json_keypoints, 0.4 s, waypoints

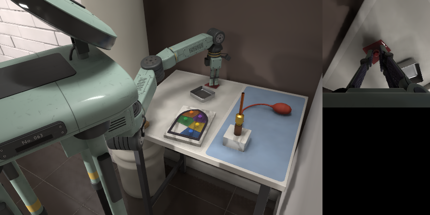R 847 231 28, 0 0 -100, -44 -90 0, 16. Base. Camera 11 -615 698, 42 70 -58, 83 -55 -7
{"arm": {"points": [846.5, 231.0, 147.6, 854.5, 247.4, 27.6, 838.5, 215.1, 27.6]}, "base": [0.0, 0.0, 0.000]}

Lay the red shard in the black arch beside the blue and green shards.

{"arm": {"points": [843.7, 228.8, 171.8, 848.3, 238.0, 51.9, 839.3, 220.2, 51.8]}}
